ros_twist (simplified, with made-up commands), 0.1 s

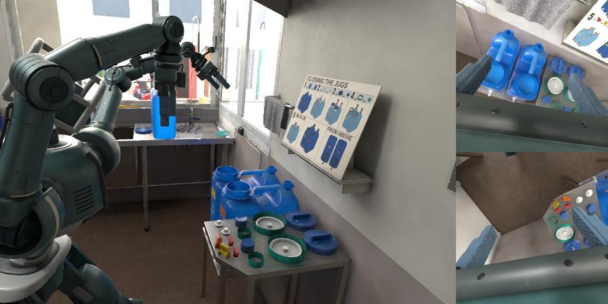R 352 -24 1316, 0 0 -100, 0 100 0, 110. L 496 526 1342, 71 17 -68, 35 -93 14, 110. Base. Camera 472 -789 1482, 5 95 -32, 100 -3 6

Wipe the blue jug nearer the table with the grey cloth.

right_twist: {linear: {x: 0.000, y: 0.000, z: 0.000}, angular: {x: 0.00, y: 0.00, z: 0.00}}
right_gripper: {position: 0.110}
left_twist: {linear: {x: -0.036, y: 0.052, z: -0.013}, angular: {x: 0.25, y: 0.27, z: 0.05}}
left_gripper: {position: 0.110}
cmd_vel: {linear: {x: 0.000, y: 0.000}, angular: {z: 0.00}}
